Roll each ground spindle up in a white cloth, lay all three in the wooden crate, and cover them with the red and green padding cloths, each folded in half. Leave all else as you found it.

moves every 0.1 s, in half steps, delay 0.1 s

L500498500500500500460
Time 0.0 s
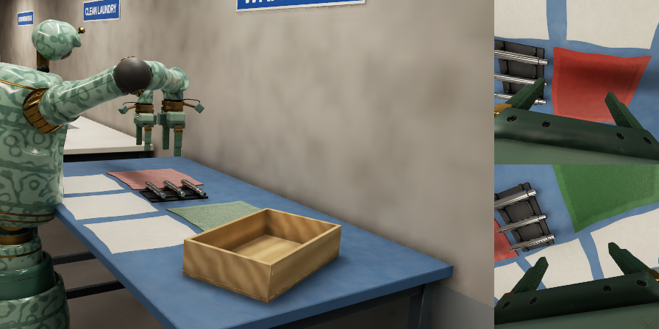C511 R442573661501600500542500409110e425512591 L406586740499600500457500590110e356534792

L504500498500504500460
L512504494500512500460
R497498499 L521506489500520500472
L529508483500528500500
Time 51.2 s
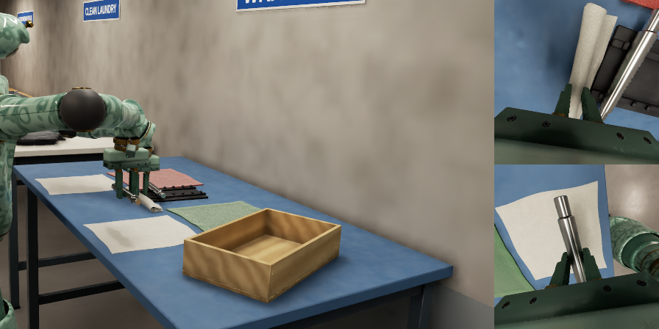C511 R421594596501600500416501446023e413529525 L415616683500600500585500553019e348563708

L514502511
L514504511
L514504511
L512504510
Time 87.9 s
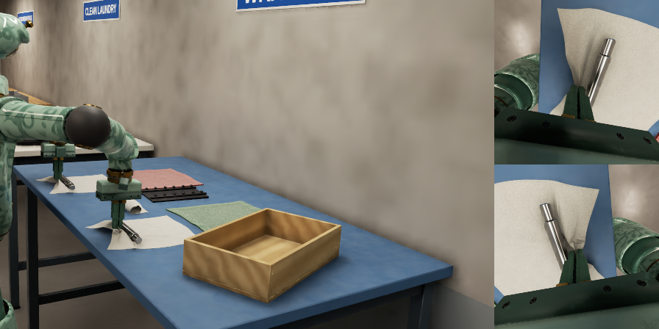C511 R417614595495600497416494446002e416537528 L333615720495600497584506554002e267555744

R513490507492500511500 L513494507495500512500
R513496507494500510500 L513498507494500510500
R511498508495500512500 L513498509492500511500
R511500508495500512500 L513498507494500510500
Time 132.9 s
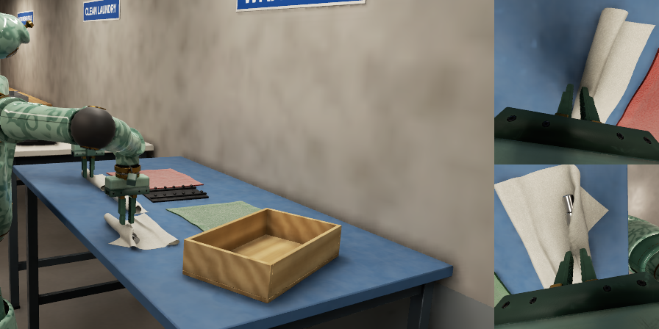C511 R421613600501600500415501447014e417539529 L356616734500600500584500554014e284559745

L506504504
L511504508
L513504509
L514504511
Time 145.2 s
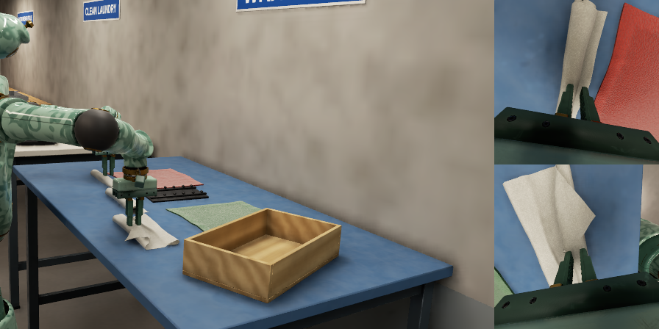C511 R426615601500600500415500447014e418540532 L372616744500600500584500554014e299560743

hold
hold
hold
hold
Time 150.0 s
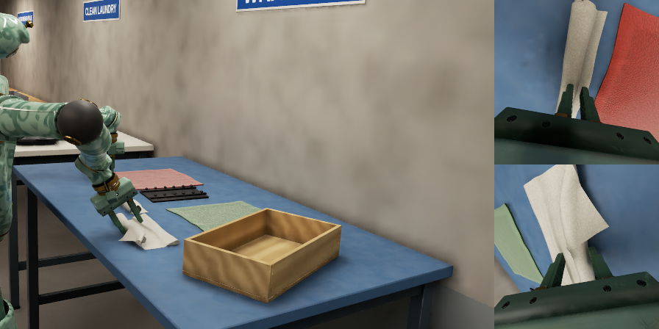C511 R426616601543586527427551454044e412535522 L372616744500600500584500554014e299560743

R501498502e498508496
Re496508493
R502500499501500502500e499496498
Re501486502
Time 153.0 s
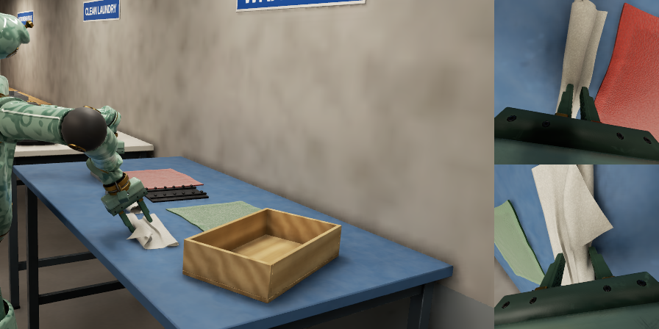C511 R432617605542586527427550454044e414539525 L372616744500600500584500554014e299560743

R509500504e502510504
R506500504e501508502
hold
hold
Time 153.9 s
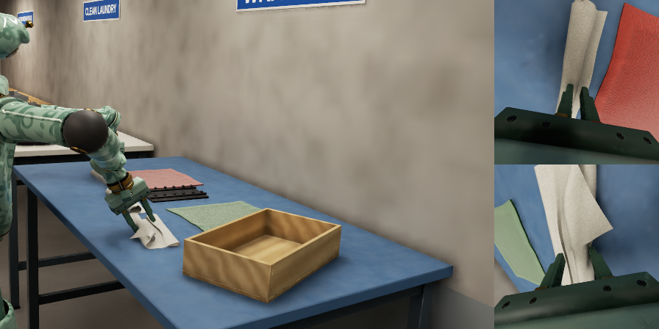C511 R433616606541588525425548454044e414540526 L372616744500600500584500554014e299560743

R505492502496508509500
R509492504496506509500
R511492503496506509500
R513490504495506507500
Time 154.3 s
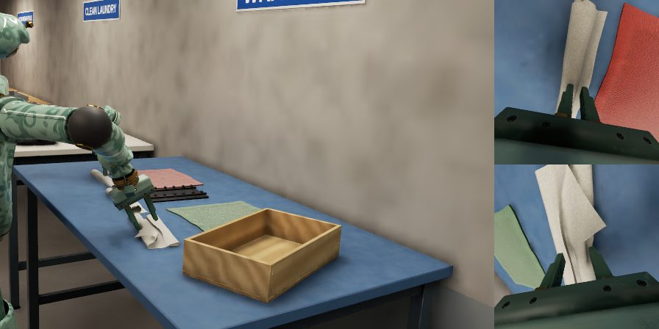C511 R435615607536591520420542457044e416538528 L372616744500600500584500554014e299560743

R511494503495506507500
R505508502498504505500
R499520498499502503500
R496518497
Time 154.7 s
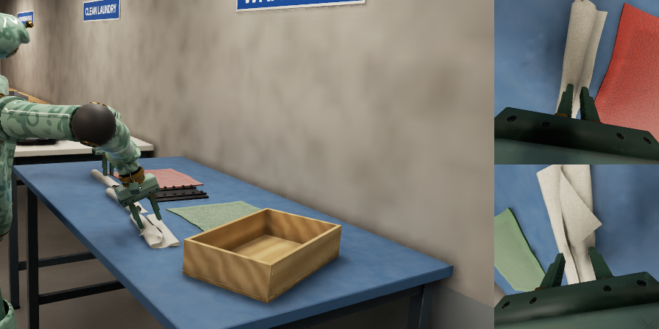C511 R437616607533593517417537459044e417538530 L372616744500600500584500554014e299560743

hold
hold
R500500500
hold
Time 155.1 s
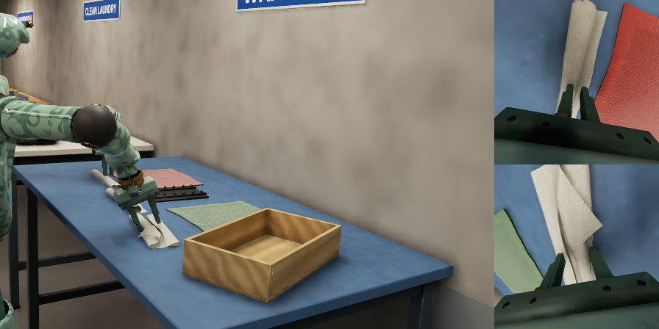C511 R436617607533593517417537458044e417538531 L372616744500600500584500554014e299560743

hold
R503500501
hold
hold
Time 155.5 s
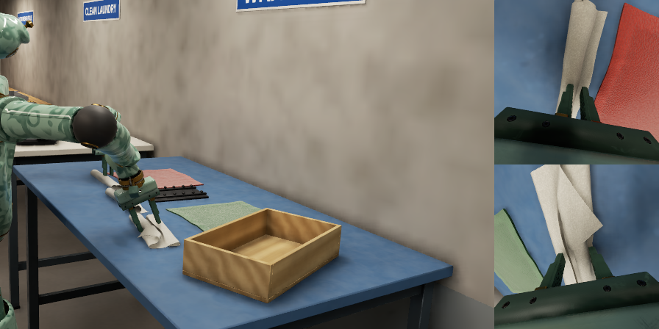C511 R437617607533593517417537458044e417538531 L372616744500600500584500554014e299560743

R500498500
hold
hold
hold
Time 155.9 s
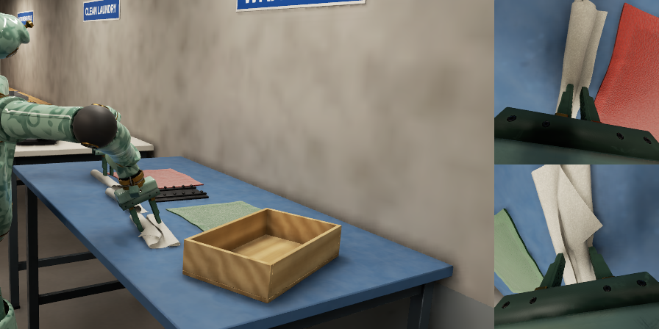C511 R437617607533593517417537458044e417538531 L372616744500600500584500554014e299560743

hold
hold
R505494502
R512486505
R515482508
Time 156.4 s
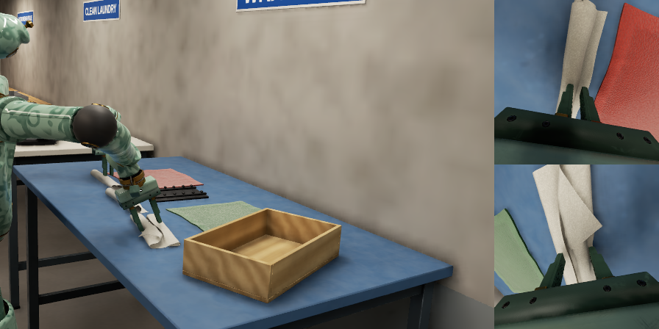C511 R438616607533593517417537459044e417537531 L372616744500600500584500554014e299560743

R514486506
R508502503
R500518500
R503514501
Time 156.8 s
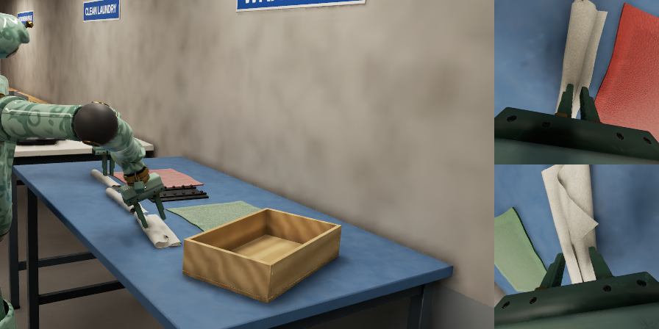C511 R439616608533593517417537459044e418537532 L372616744500600500584500554014e299560743

R512496505
R515484508
R513486509
R506504504
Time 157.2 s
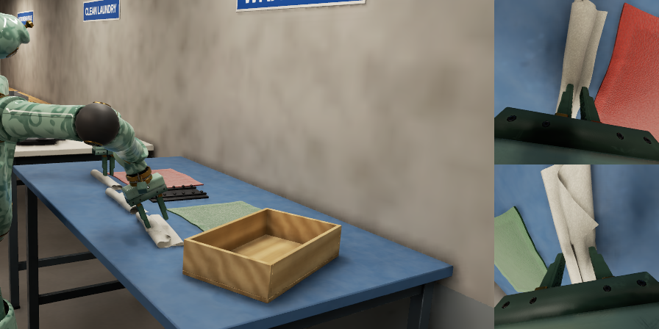C511 R442614610533593517417537458044e418537533 L372616744500600500584500554014e299560743

R499520498
R498520496
hold
R500502500
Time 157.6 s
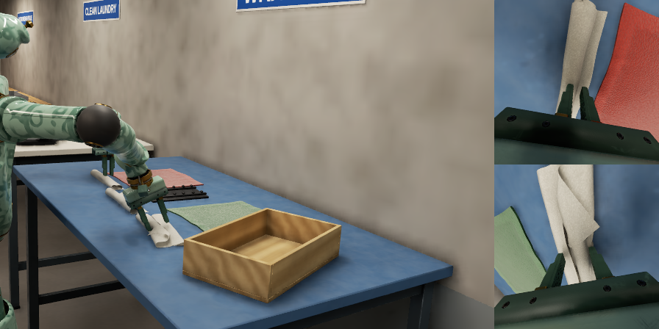C511 R442617609533593517417537458044e419538533 L372616744500600500584500554014e299560743

hold
hold
hold
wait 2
R503498501498500505500
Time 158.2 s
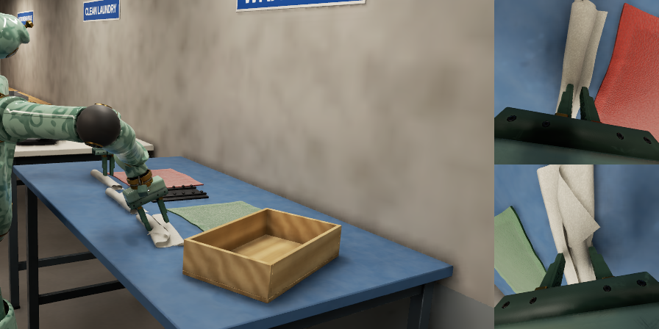C511 R442617609533593517417537458044e419538533 L372616744500600500584500554014e299560743

R504496503494502510500
R507494505492502515500
R510492506491500518500
R512492505490500521500
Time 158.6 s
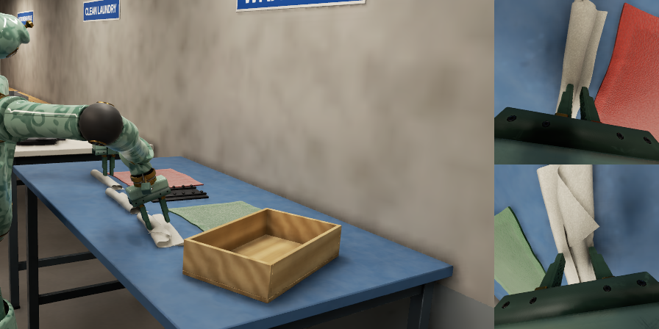C511 R443616610525596512414528458044e420536537 L372616744500600500584500554014e299560743

R513494507489500522500e512482537
R514496506489500523500
R515496508490500521500
R517498507491500518500
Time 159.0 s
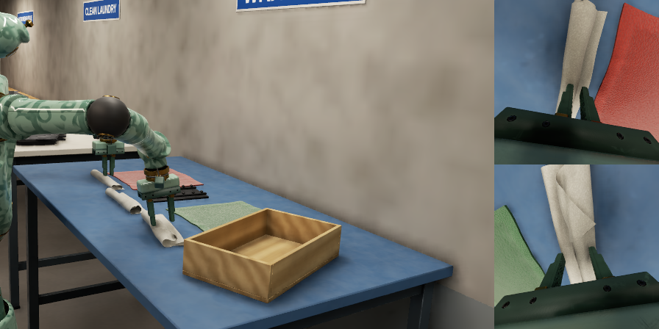C511 R446615611510599505411511456044e422534545 L372616744500600500584500554014e299560743

R518500509492500515500
R518502509497500511500
R518502509
R517502507
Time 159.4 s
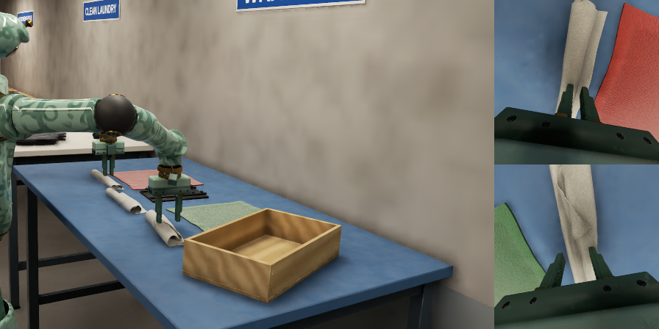C511 R449614613500600501410500456044e424534551 L372616744500600500584500554014e299560743

R514504506499500498500
R514504506
R514504506
R514504506
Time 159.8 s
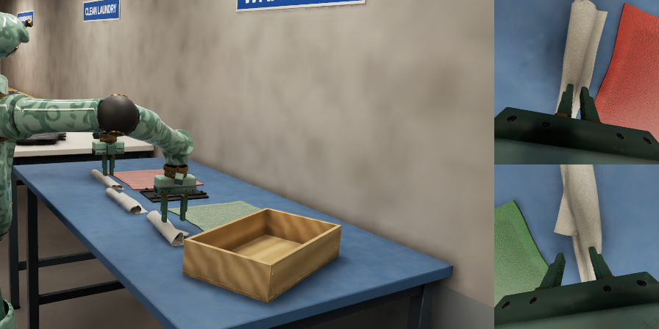C511 R452614615500600500410500456044e424534553 L372616744500600500584500554014e299560743

R516506505
R516506505
R514508506
hold
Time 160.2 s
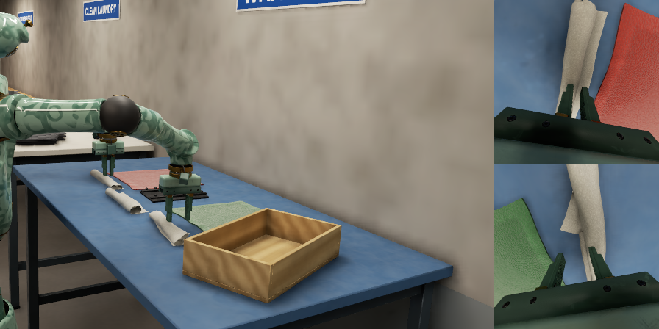C511 R456614617499600500410499456044e425535556 L372616744500600500584500554014e299560743

hold
R501506497
hold
hold
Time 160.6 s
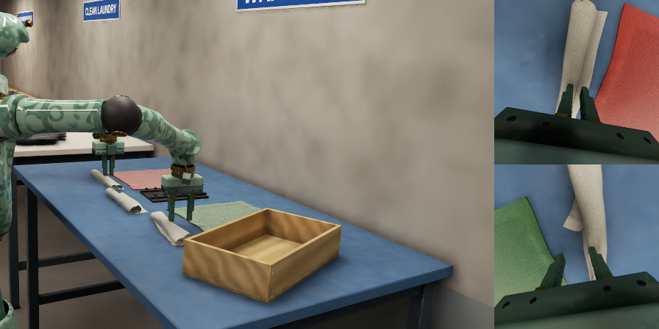C511 R456614617499600500410500456044e425535557 L372616744500600500584500554014e299560743

R502498499
R496488497
R463486481
R425490462
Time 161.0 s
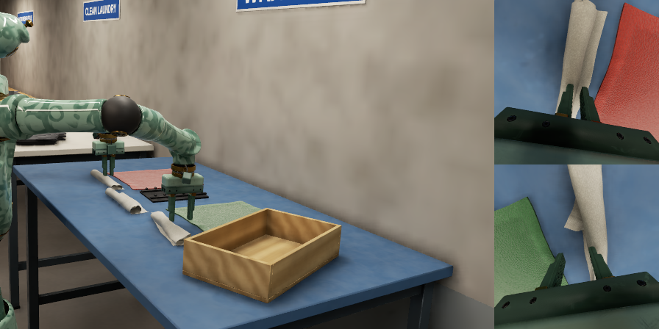C511 R456613617500600500410500456044e424533554 L372616744500600500584500554014e299560743

R421496459
R441502472
R469512487
R488518495
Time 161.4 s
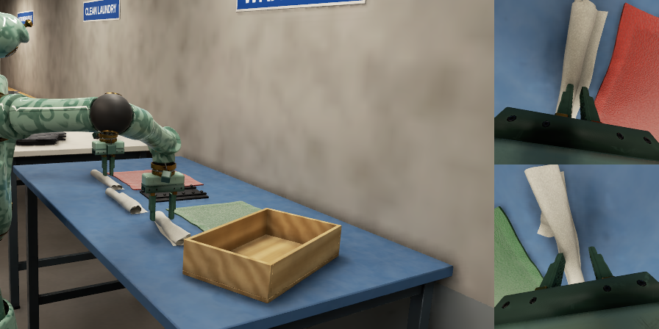C511 R442613610501600500410501456044e422533544 L372616744500600500584500554014e299560743

hold
hold
R498506496
R499504498
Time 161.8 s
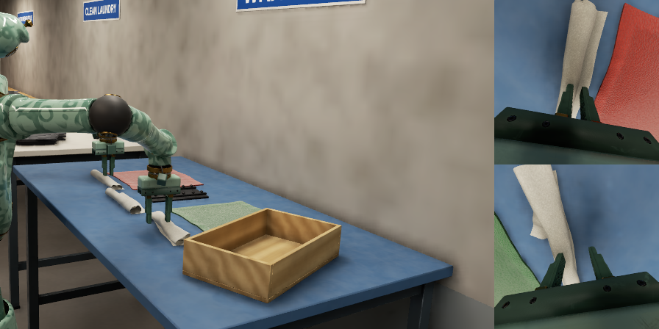C511 R442614610501600501410501456044e422533544 L372616744500600500584500554014e299560743

R499494498
R500486500497500504500
R501486502
hold
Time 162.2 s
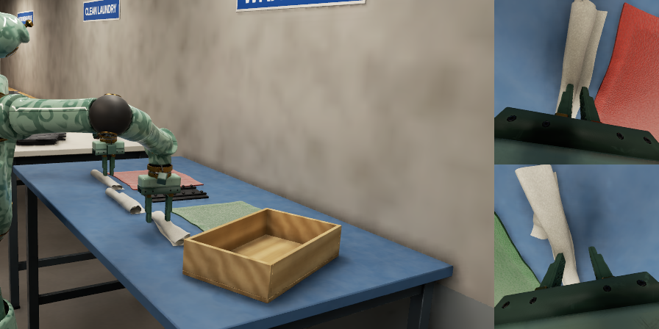C511 R442612610499600500410499456044e422533545 L372616744500600500584500554014e299560743

hold
hold
hold
R501498502500500500470
R504498503502502499500
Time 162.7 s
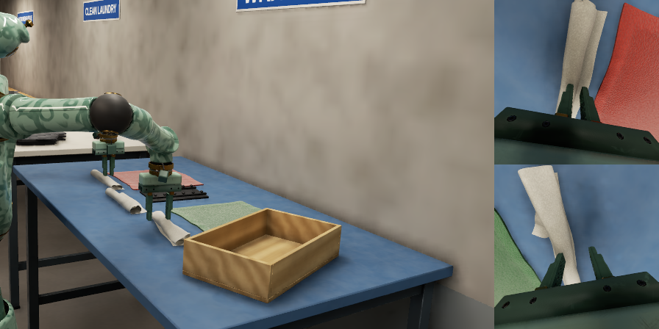C511 R442612610499600499410499456042e422532545 L372616744500600500584500554014e299560743

R507498505502504499500
R508500507501504497500
R506502508499504498500
R505502504
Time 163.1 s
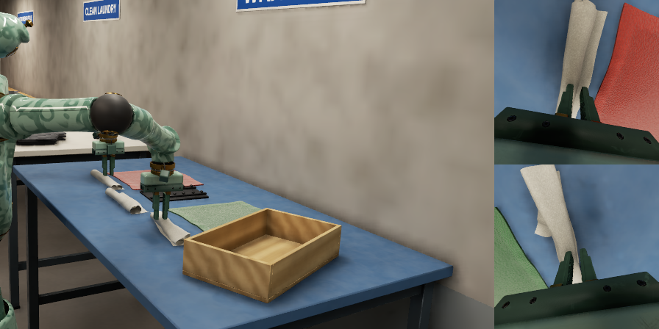C511 R443612611500600500409500458014e423533546 L372616744500600500584500554014e299560743

R501504502
R500504500
hold
R500500500
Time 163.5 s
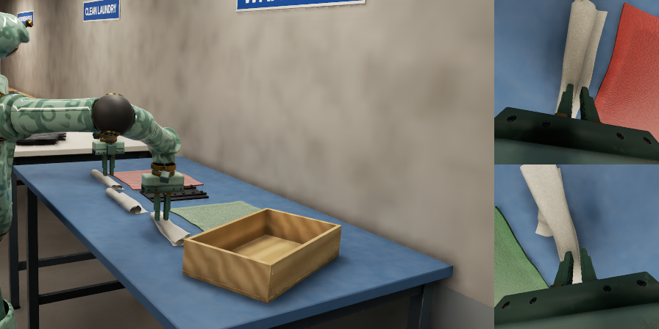C511 R444613612500600500409500459014e423533547 L372616744500600500584500554014e299560743

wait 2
R500500500
R500504500
R500506500
R500506500
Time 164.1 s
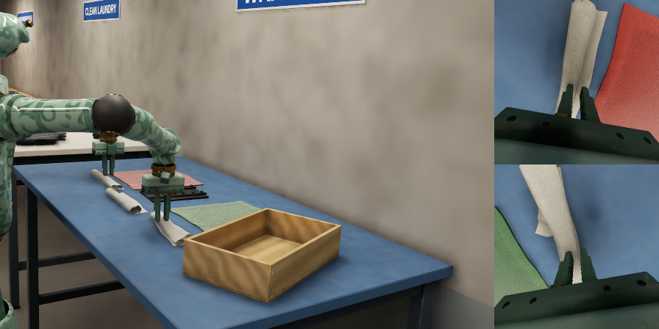C511 R444614612500600500409500459014e423534547 L372616744500600500584500554014e299560743

R500506500
R500500500
R499498498
hold
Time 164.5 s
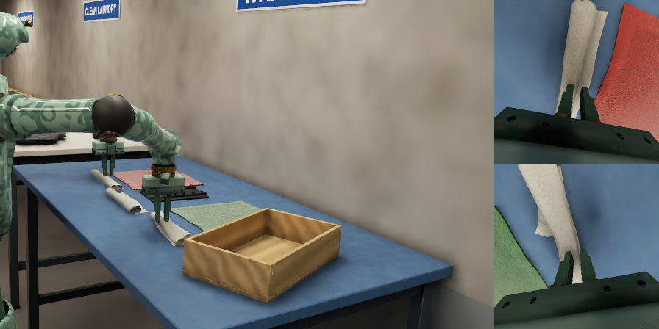C511 R444614612500600500409500459014e423534547 L372616744500600500584500554014e299560743

hold
hold
hold
hold
R498502501
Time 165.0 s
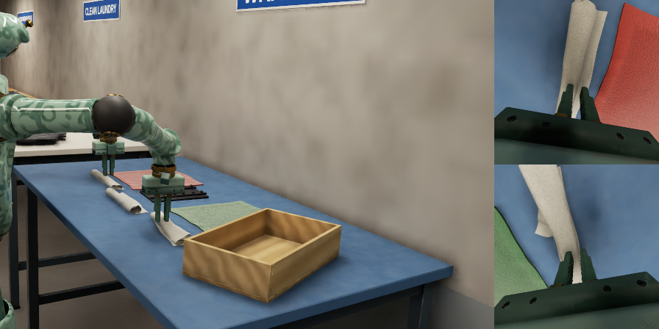C511 R444614612500600500409500459014e423534547 L372616744500600500584500554014e299560743

hold
R503504501
R508504503
R512504505
R514504506
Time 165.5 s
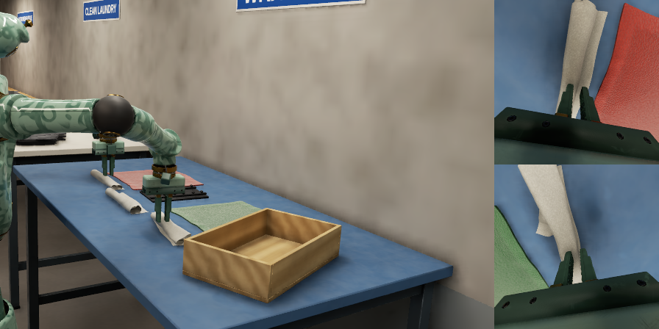C511 R445614612501600500409501459014e423534548 L372616744500600500584500554014e299560743

R514504506
R513504504
R513504504
R513504504
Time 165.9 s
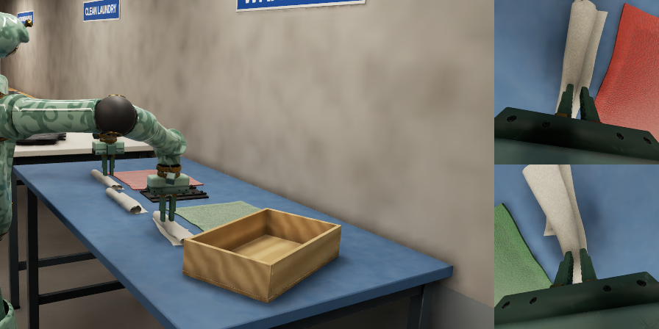C511 R448614614500600500409500459014e424534550 L372616744500600500584500554014e299560743

R514506506
R514506506
R513504504
R512502505
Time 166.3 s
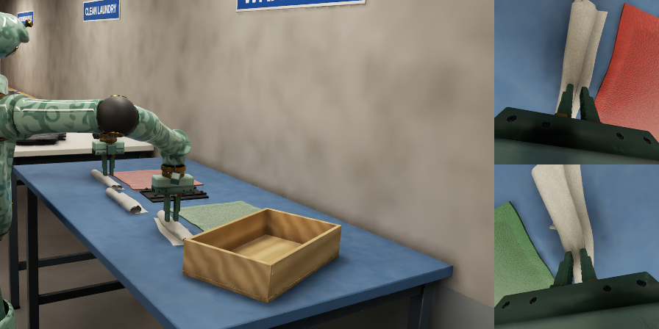C511 R451614615500600500409500459014e424535552 L372616744500600500584500554014e299560743

R512502505
R514502506
R514502506
R514504506
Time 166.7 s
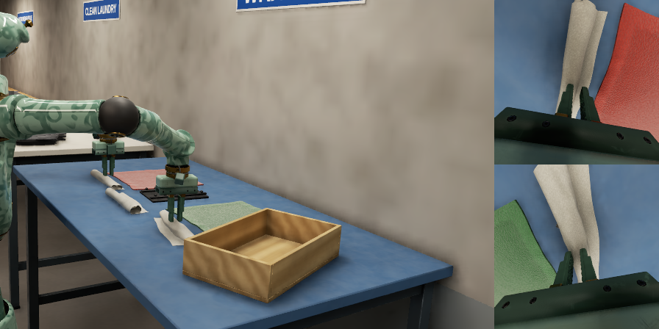C511 R454614616500600500409500459014e425535555 L372616744500600500584500554014e299560743

R514504506
R514504506
R513504504
R513504504
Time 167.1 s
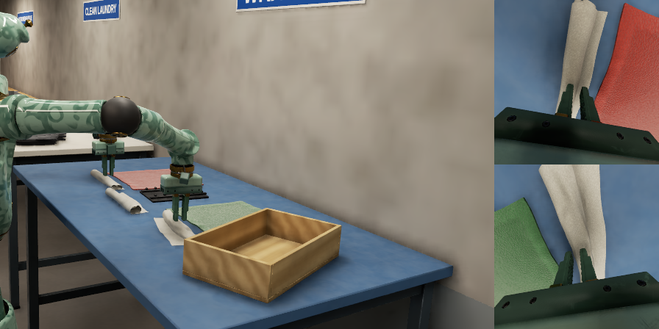C511 R457614618500600500409500459014e425535557 L372616744500600500584500554014e299560743

R514506506
R514506506
R511506503
hold
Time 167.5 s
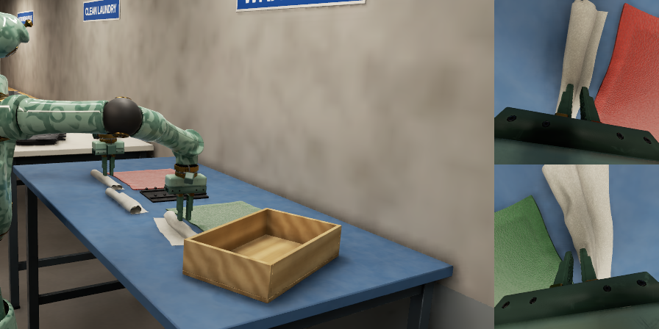C511 R459614619500600500409500459014e425536560 L372616744500600500584500554014e299560743

hold
R499498498 L500492500
R496490497 L499486498
R497482499500502500500 L499482498
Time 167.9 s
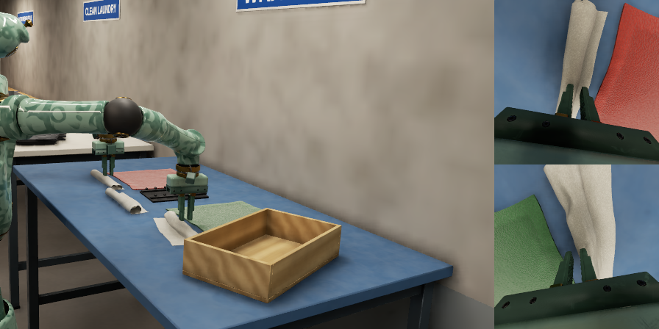C511 R460614619500600500409500459014e425535559 L372615744500600500584500554014e299560743

R497480499 L499482498
R497486499 L499488498
R499494498
hold
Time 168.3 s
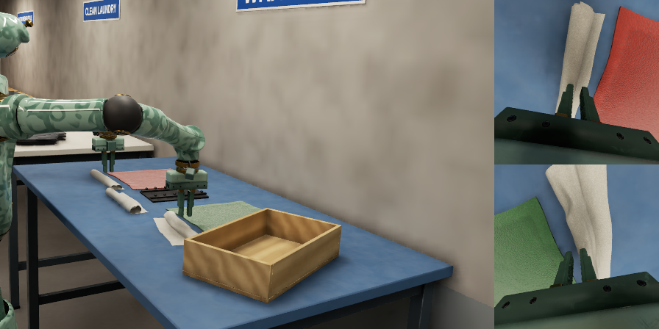C511 R459611619500600500409500459014e425534559 L372612744500600500584500554014e299558743

hold
hold
hold
hold
